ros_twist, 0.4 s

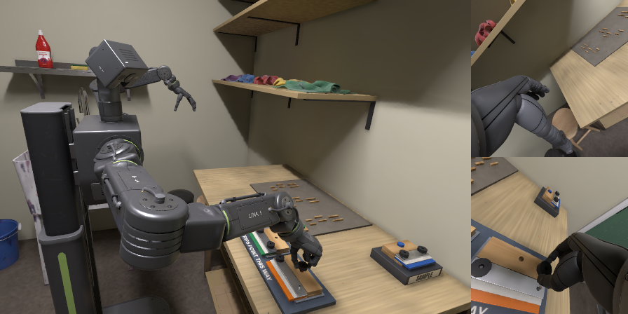R 496 -452 95, 1 0 -100, 94 -33 1, 11, tips 13 22 104, 13 54 106, 5 38 53, -9 36 47, -19 35 43. L 378 448 373, 0 0 -100, -100 0 0, 81, tips 13 10 103, 18 -89 104, 3 -90 105, -11 -90 102, -24 -88 86. Base. Camera 95 -868 559, 39 87 -31, 92 -39 6

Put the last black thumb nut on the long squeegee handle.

right_twist: {linear: {x: -0.021, y: -0.023, z: -0.040}, angular: {x: 0.00, y: 0.00, z: -0.01}}
right_gripper: {position: 0.000}
right_thumb: {thumb_x: 0.000, thumb_y: -0.018, thumb_z: 0.005}
right_index: {index_x: -0.003, index_y: 0.016, index_z: 0.006}
right_middle: {middle_x: 0.000, middle_y: 0.000, middle_z: 0.000}
right_ring: {ring_x: 0.000, ring_y: -0.002, ring_z: 0.000}
right_little: {little_x: 0.001, little_y: 0.000, little_z: 0.000}
left_twist: {linear: {x: 0.001, y: 0.000, z: 0.000}, angular: {x: 0.00, y: 0.00, z: 0.00}}
left_gripper: {position: 0.081}
left_thumb: {thumb_x: 0.000, thumb_y: 0.000, thumb_z: 0.000}
left_index: {index_x: 0.000, index_y: 0.000, index_z: 0.000}
left_middle: {middle_x: 0.000, middle_y: 0.000, middle_z: 0.000}
left_ring: {ring_x: 0.000, ring_y: 0.000, ring_z: 0.000}
left_little: {little_x: 0.000, little_y: 0.000, little_z: 0.000}
cmd_vel: {linear: {x: 0.000, y: 0.000}, angular: {z: 0.000}}
